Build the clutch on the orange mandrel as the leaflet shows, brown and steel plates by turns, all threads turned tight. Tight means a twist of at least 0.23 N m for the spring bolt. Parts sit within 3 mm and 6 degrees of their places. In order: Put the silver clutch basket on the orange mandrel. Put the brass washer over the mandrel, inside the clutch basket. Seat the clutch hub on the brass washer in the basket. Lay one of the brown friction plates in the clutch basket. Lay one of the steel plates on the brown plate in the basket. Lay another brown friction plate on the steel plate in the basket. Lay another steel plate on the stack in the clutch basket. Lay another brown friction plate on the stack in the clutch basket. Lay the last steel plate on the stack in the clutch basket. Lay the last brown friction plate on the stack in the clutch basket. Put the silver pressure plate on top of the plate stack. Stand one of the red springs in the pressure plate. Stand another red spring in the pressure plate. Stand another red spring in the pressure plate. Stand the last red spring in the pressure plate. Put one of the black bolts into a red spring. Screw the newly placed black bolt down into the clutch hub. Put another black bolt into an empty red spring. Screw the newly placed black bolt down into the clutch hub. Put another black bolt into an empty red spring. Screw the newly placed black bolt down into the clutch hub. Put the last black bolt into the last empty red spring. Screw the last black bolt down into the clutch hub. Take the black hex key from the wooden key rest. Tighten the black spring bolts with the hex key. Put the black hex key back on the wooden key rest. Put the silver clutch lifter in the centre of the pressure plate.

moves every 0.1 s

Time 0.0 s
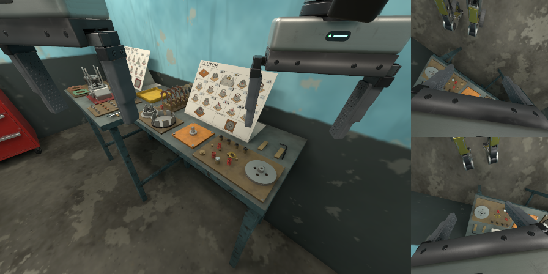C537 R529530296500600500403500526110e590488261 L459523296500600500403500526110e394479264 E514537

hold
R500498500 L500498500
R500493500e500493500 L500493500e500493500
R500486500e500485500 L500487500e500485500
R500481500e500480500 L500481500e500480500
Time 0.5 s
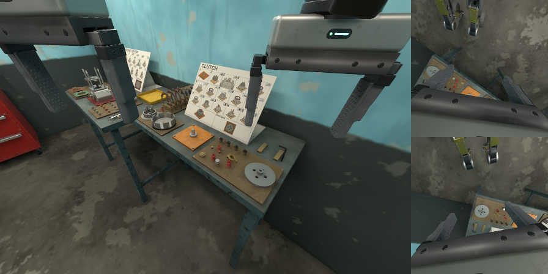C537 R529529296500600500403500526110e590489261 L459523296500600500403500526110e395480264 E514537

R500476500e499479500 L500476500e501479500
R500474500e499479500 L500474500e501479499
R500478500e499479500 L500477500e501480500
R500481500e500480500 L500480500e500480500
R500481500e500480500 L500481500e500480500
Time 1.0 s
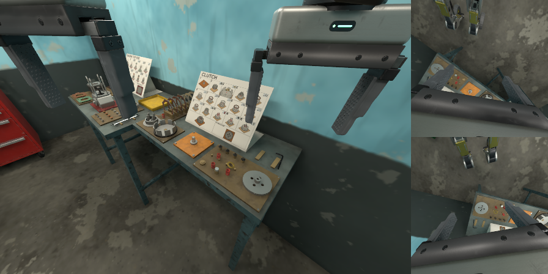C537 R529528296500600500403500526110e590488261 L459521296500600500403500526110e395479264 E514537

R500480500e500480500 L500481500e500480500
R500480500e500480500 L500481500e500480500
R500481500e500480500 L500481500e500480500
R500481500e500480500 L500480500e500480500
R500481500e500481500 L500480500e500480500
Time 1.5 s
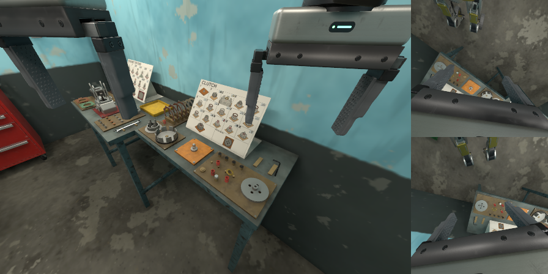C537 R529528296500600500403500526110e590488261 L459521296500600500403500526110e395479264 E514537

R500481500e500481500 L500481500e500481500
R500481500e500481500 L500482500e500481500
R500484500e501482501 L500485500e499482501
R500491500e502487501 L500491500e498486501
hold
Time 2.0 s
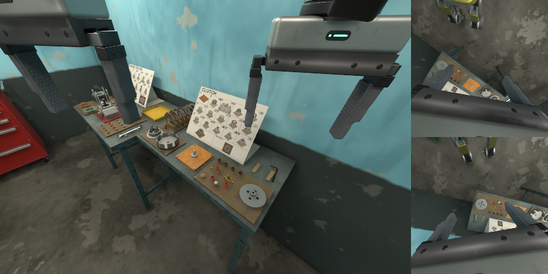C537 R529530296500600500403500526110e590488261 L459524296500600500403500526110e394479264 E514537

hold
hold
hold
hold
B500500501
B500500506
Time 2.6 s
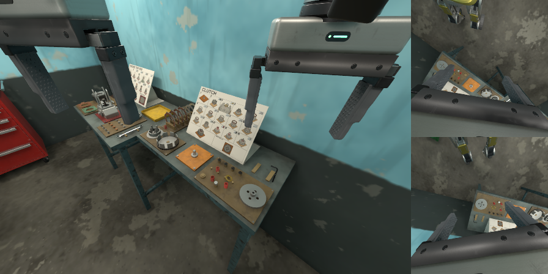C537 R529530296500600500403500526110e590488261 L459523296500600500403500526110e394479264 E514537

B500500515
B500500524
B500500532
L499500500 B500500540
B500500548
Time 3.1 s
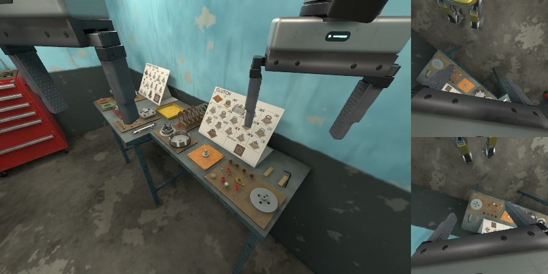C537 R529530296500600500403500526110e590488261 L458523296500600500403500526110e394479264 E514537

B500500554
R499500500 B500500560
B500500566
B500500571
B500500575
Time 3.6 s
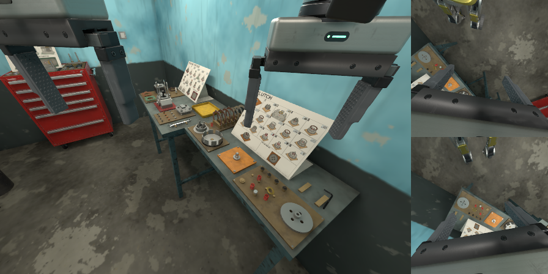C537 R528530296500600500403500526110e590488261 L458523296500600500403500526110e394479264 E514537

L499500499 B500500577
B500500579
B500500580
B500500581
B500500580
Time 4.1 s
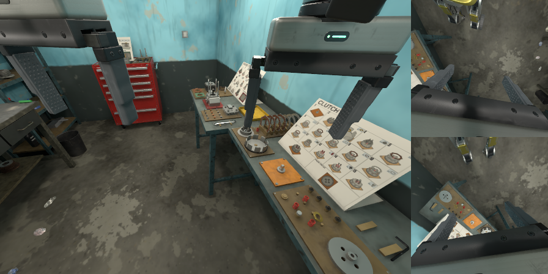C537 R529530296500600500403500526110e590488261 L458523296500600500403500526110e394479264 E514537

B500500578
B500500575
B500500571
B500500567
L501499500 B500500561
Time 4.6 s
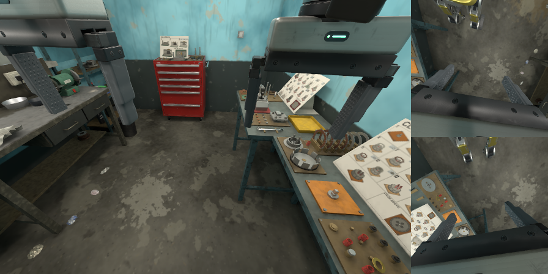C537 R529530296500600500403500526110e590488261 L458523296500600500403500526110e394479264 E514537

B500500555
B500500549
B500500541
B500500533
B500500525
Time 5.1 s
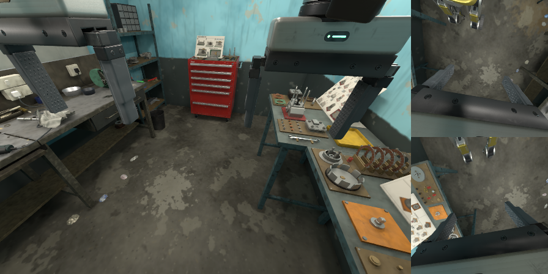C537 R529530296500600500403500526110e590488261 L458523296500600500403500526110e394479264 E514537

B500500517
R501500500 L501500501 B500500508
B503500500
B509500493
B517500486
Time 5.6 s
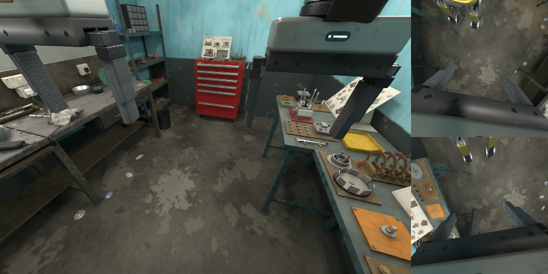C536 R529530296500600500403500526110e591488262 L459523296500600500403500526110e395479265 E514537

B525500480
B533499475
R501500501 B540499470
B546498464
L501501501 B552498459
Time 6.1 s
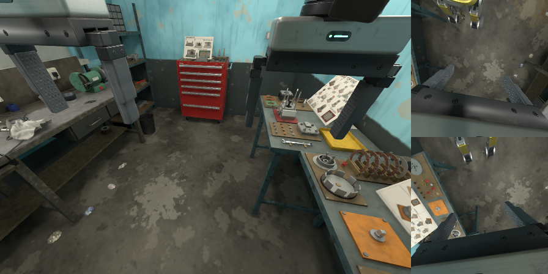C537 R529530296500600500403500526110e591488261 L459523296500600500403500526110e395479264 E514537

B557498456
L501500501 B561498453
B565497450
R501500500 B567496448
B569496446
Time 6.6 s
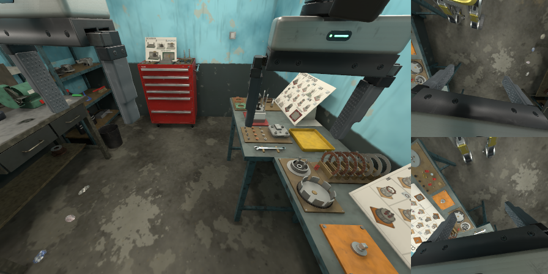C537 R529530296500600500403500526110e591488261 L459523296500600500403500526110e395479264 E514537

B569497446
B569497446
B568497447
B566497449
B562497452
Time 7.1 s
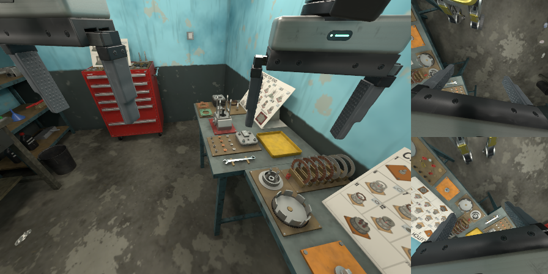C537 R529530296500600500403500526110e591488261 L459523296500600500403500526110e395479264 E514537

B558497455
B554498458
B548498462
B542499468
B535499473
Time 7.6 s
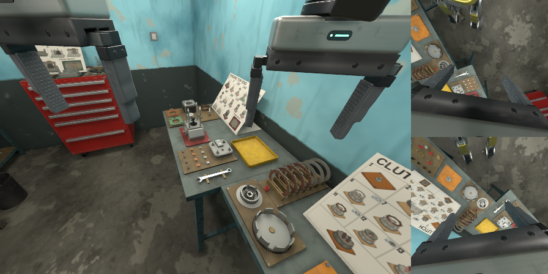C537 R529530296500600500403500526110e590488261 L459523296500600500403500526110e395479264 E514537

B528499478
B520500484
R499500499 L499500498 B512500491
B504500496
B500500494
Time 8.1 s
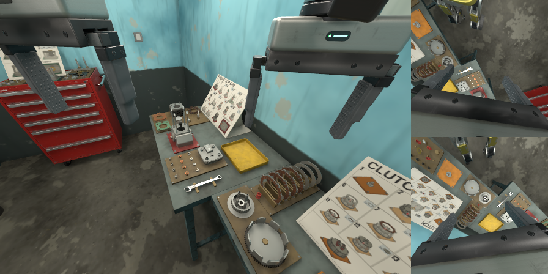C537 R529530296500600500403500526110e590488261 L458523296500600500403500526110e394479264 E514537

B499500485
B500500474
L502500501 B501500464
R501500500 B501500454
B500500446
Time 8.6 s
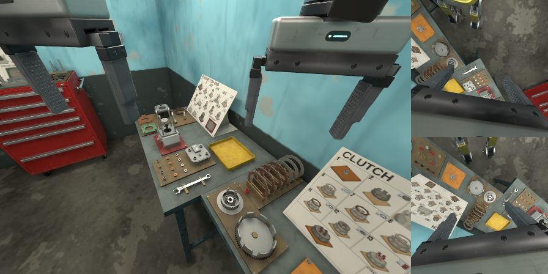C537 R529530296500600500403500526110e591488261 L459523296500600500403500526110e395479264 E514537

B500500439
B500500433
R501500500 B500500428
B500500425
L501500500 B500500423
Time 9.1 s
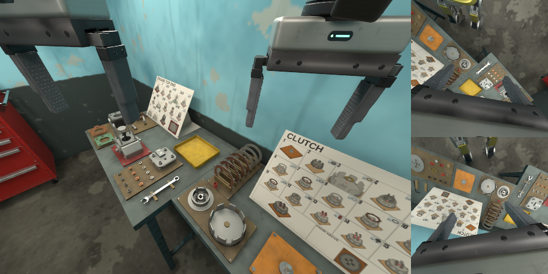C537 R529530296500600500403500526110e591488261 L459523296500600500403500526110e395479264 E514537

B500500422
B500500422
B500500424
B500500428
B500500432
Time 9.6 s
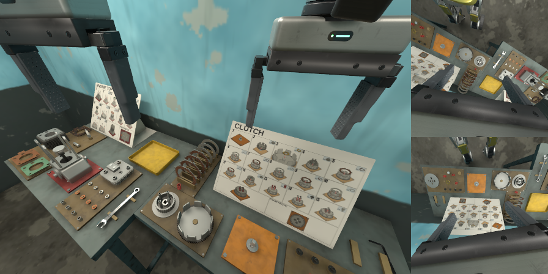C537 R529530296500600500403500526110e591488261 L459523296500600500403500526110e395478264 E514537

L499500500 B500500438
B500500446
R499500500 B500500454
B500500462
B500500472
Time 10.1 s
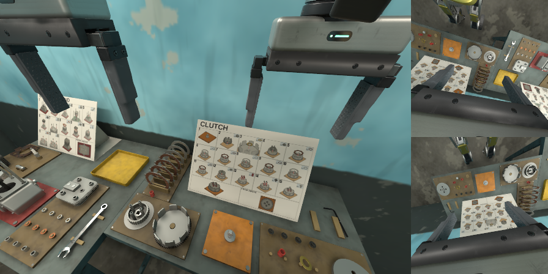C537 R529530296500600500403500526110e591488261 L459523296500600500403500526110e395479264 E514537

B500500483
R499500500 L499500499 B500500493
hold
L499500500
hold
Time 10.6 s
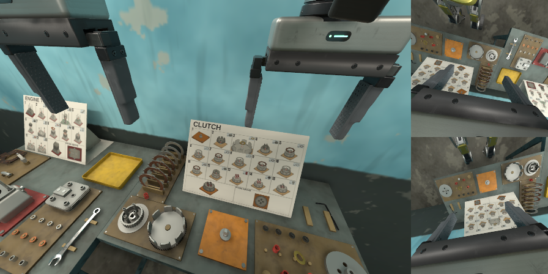C537 R529530296500600500403500526110e591488261 L459523296500600500403500526110e395479264 E514537

hold
E499501
E489516
E470542
E453567
E446575
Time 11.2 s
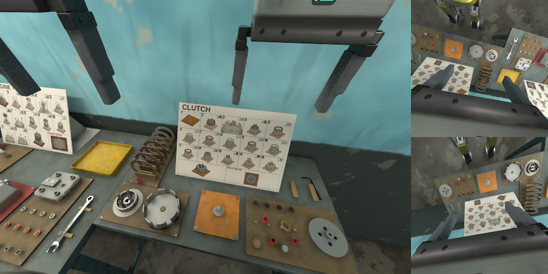C545 R522527301500600500401500516110e587485272 L452520294500600500401500516110e391476255 E509545

E456561
hold
hold
hold
hold
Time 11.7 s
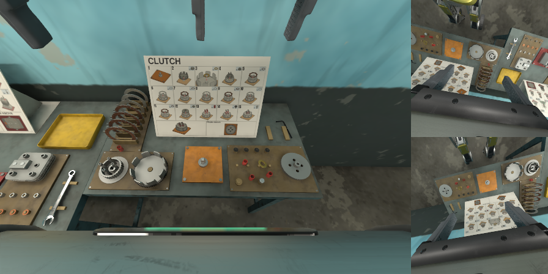C557 R510523307500600500400500501110e579481289 L442516289500600500400500500110e389472242 E500557

hold
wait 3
L502501500500498498500
L504501500499495495500
L507501500499492492500
L510502500498489489500e494505495
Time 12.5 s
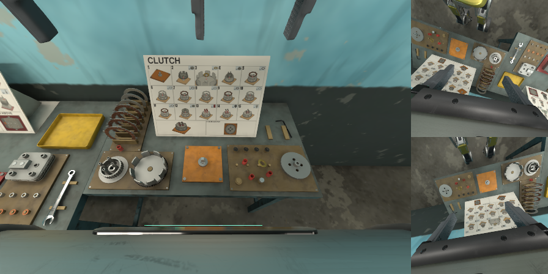C557 R510523307500600500400500501110e579481289 L445517289509600499401509491110e387473242 E500557

L513502500497485485500e493507493
L515499501496482482500e491510493
L518496503493479478500e489512493
L520493505491475475500e488514493
L521489507488472472500e487517492
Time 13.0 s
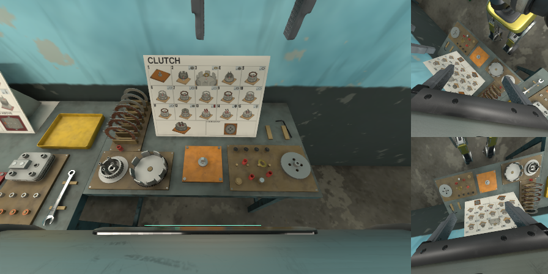C557 R510523307500600500400500501110e579481289 L455515291548588499424541450110e382478238 E500557

L521484510485470469500e486519492
L519478514480468467500e486521493
L515473519475468464500e486523494
L509469525471467461500e486526495
L501467530466467459500e486528496
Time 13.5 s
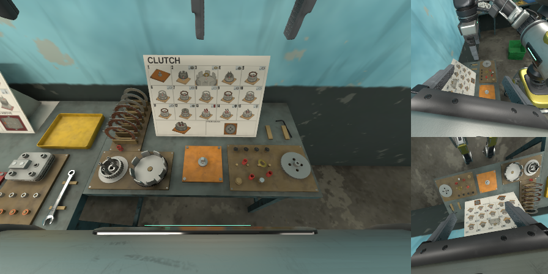C557 R510523307500600500400500501110e579481289 L462501301591540513500531405110e375490234 E500557

L492467535461469457500
L482472541456472454500
L474480546451475452500
L468492549447478450500
L465507551445481449500e492534507
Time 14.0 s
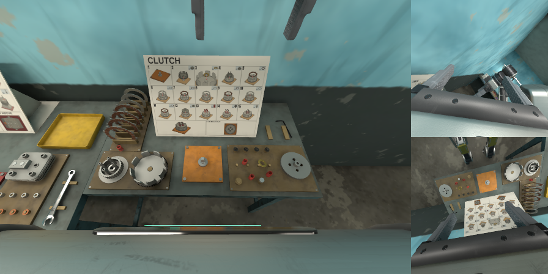C557 R510523307500600500400500501110e579481289 L450491326585485551526427437110e369507235 E500557

L465525550443483449500e494537511
L469542548441485449500e495535511
L478556541442487451500
L487567531443488456500
L496572520446488462500e500523515
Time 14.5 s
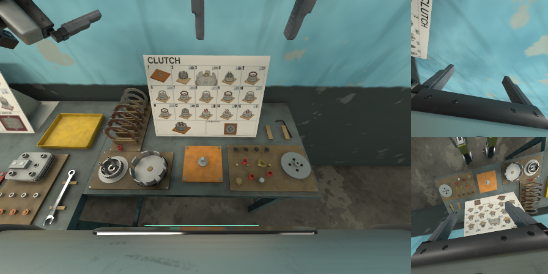C557 R510523307500600500400500501110e579481289 L437519347555501584448422535110e367524241 E500557

L503574508449487469500e501517516
L507571498452486476500e502513516
L509567488454487481500e503509516
L509563480457487486500e503507515
L508557473460486491500e503505515
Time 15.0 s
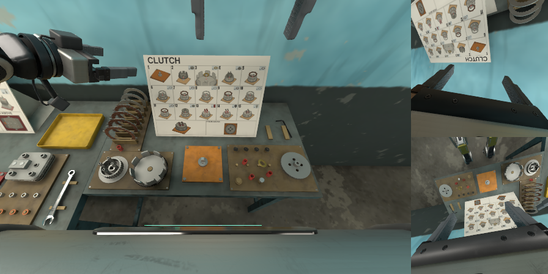C557 R510523307500600500400500501110e579481289 L442556342543554573416494554110e368531249 E500557

L506551468463486496500e503503515
L503545465465487499500e503502514
L501539463468488502500e504502515
L498532462471488505500e503500514
L495525463474489506500e503498512
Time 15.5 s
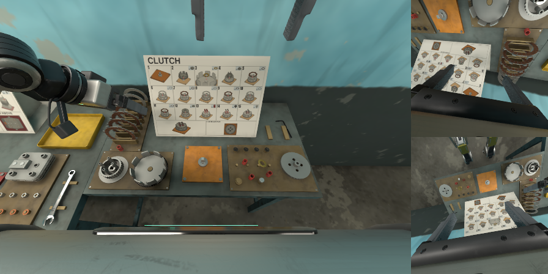C557 R510523307500600500400500501110e579481289 L442578322527589537405518527110e370532257 E500557

L492520465477490508500e502495511
L491516467480491509500e503496511
L491511471484492509500e504498510
L491507475486493509500e503498509
L491505479489494508500e502496507
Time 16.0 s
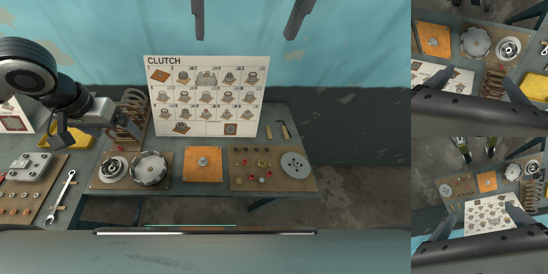C557 R510523307500600500400500501110e579481289 L437585306508599509400507507110e372531262 E500557

L492503483491496507500
L493501488493497505500
L495501492496498504500
L498501496498499502500
hold
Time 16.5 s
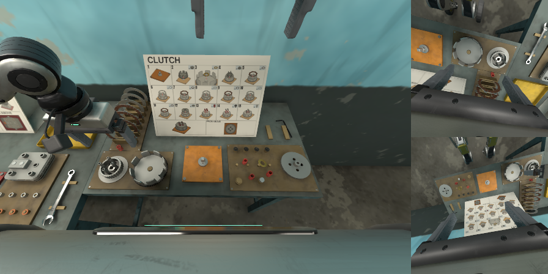C557 R510522307500600500400500501110e579480289 L434585301500600500400500502110e372529264 E500557

L500500500
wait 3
R499501499499501501500
R496501497498502503500
R492502495497504505500
R489503493495506508500
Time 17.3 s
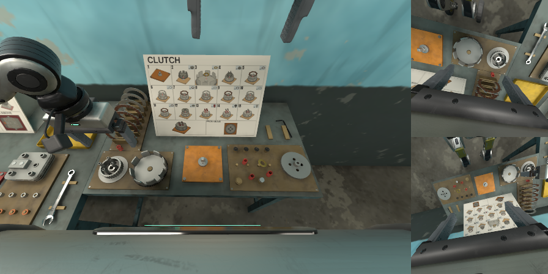C557 R509523306496600497400496504110e579481289 L434585301500600500400500502110e372529264 E500557

R486503491492508511500e506504501
R483503488490510512500e507505501
R479501486487512514500e508508502
R476498485485515516500e510511503
R475494485482518517500e511512502
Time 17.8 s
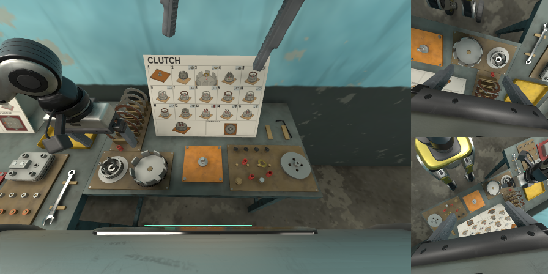C557 R498524299469593481407475528110e583486290 L435585301500600500400500502110e372529264 E500557

R474488484478520518500e512513502
R473483486474522519500e513515502
R473478490471524519500e513516501
R475473495467526518500e514517500
R477467501462527518500e515518500
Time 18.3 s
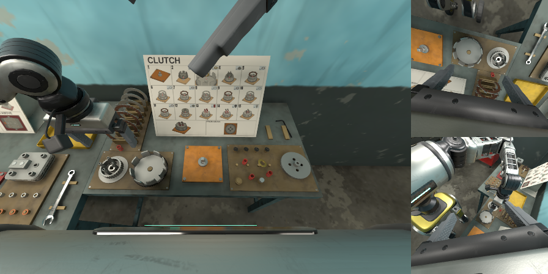C557 R484514293429560464441476577110e590493291 L434585301500600500400500502110e372529264 E500557

R481464510458528517500
R487464520455528516500
R494466530451529516500
R501471540448529516500
R509479548446528516500
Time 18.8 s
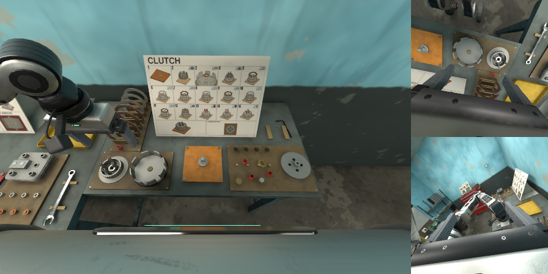C557 R478495306401506484488546588110e599504290 L434585301500600500400500502110e372529264 E500557

R516489555444527515500
R523501559442527515500
R530516559441527516500
R536531557442527516500
R541544551443527515500
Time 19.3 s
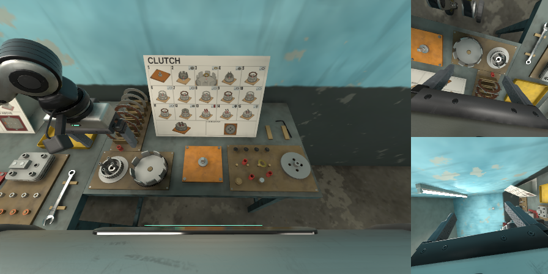C557 R492500337410490542490599501110e607514284 L434585301500600500400500502110e372529264 E500557

R545555541443528515500
R547564529445529514500
R548571517448529512500
R548574504450529511500
R547574490453530509500
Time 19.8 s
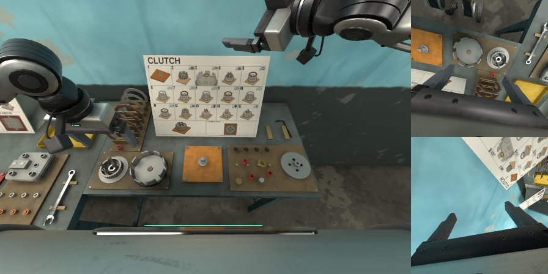C557 R518535350442535574446551433110e614523277 L434585301500600500400500502110e372529264 E500557

R545571478456530506500
R543565469459528503500
R540557462462527501500
R537550457465526499500
R533542454468524497500
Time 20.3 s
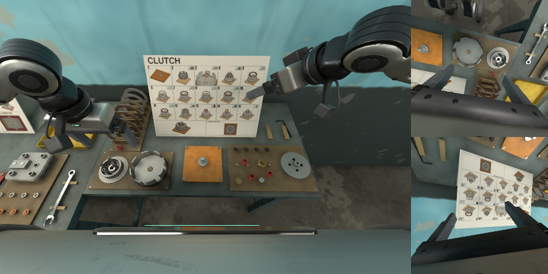C557 R541570332474582551411499455110e618527269 L434585301500600500400500502110e372529264 E500557

R530533454472521496500
R527526456475518495500e505506490
R523520459478516494500e503507493
R519514463482514494500
R516509469485511495500
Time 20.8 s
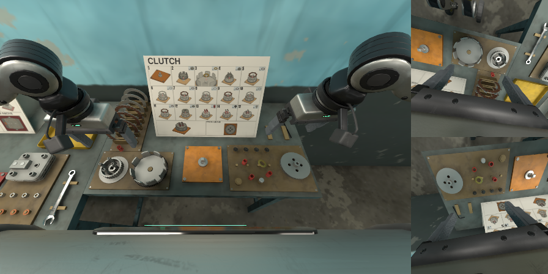C557 R555584308493599515401495491110e621529263 L434586301500600500400500502110e372530264 E500557

R513507475488508495500
R509504481491506496500
R505502487494504498500
R503501494497502499500
hold
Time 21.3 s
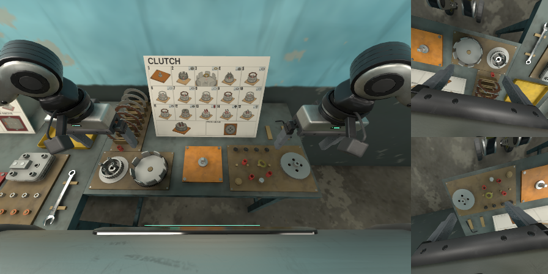C557 R559586298500600500400500502110e622529262 L434586301500600500400500502110e372530264 E500557

hold
hold
hold
L500506498500497500460
L499514496500493500460
L499525494500489500460
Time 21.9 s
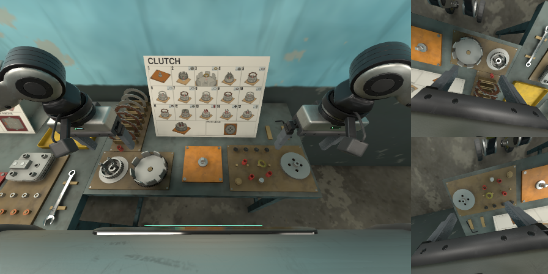C557 R559586299500600500400500502110e621529262 L434589300500600500400500497077e372530263 E500557

L499535492499485500460
L499540491500483500462
L499540490500483500500
L499535491500486500500
L499529494500490500500
